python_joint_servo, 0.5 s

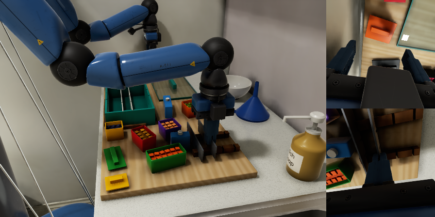R joints 7 27 72 0 -99 82, 590 -283 65, 0 0 -100, 100 0 0, 2. L joints 18 20 90 0 -110 -18, 529 357 107, 0 0 -100, 0 -100 0, 94. Torso joints 831. Base. Camera 369 -827 445, 16 88 -45, 98 -18 -2
right.servo_j([0.131, 0.463, 1.262, -0.001, -1.727, 1.439])
right.gripper.move(0.002)
left.servo_j([0.306, 0.351, 1.569, 0.000, -1.920, -0.306])
left.gripper.move(0.094)
torso.move(0.831)
base.move(0.000, 0.000, 0.000)

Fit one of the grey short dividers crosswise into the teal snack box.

right.servo_j([0.030, 0.399, 1.581, -0.002, -1.972, 1.291])
right.gripper.move(0.000)
left.servo_j([0.307, 0.351, 1.569, 0.000, -1.920, -0.307])
